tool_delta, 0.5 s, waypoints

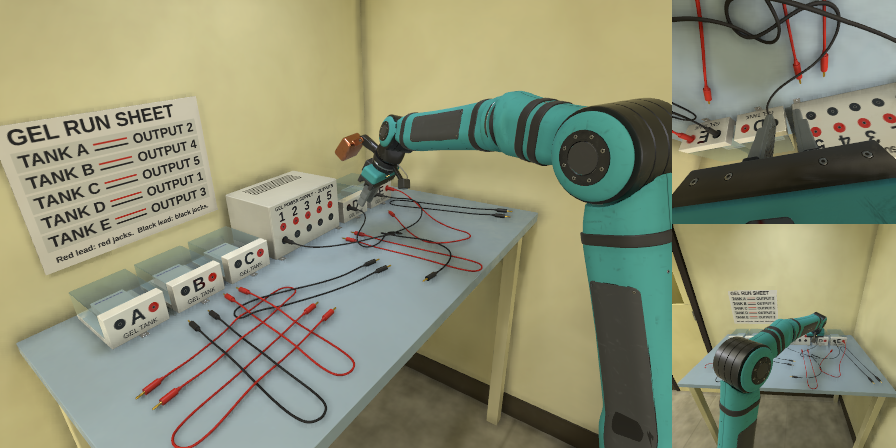R 56 406 1099, -39 86 33, -64 0 -77, 25. Camera 505, -3 40 92, 100 7 0

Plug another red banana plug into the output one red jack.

R534580531499501499500
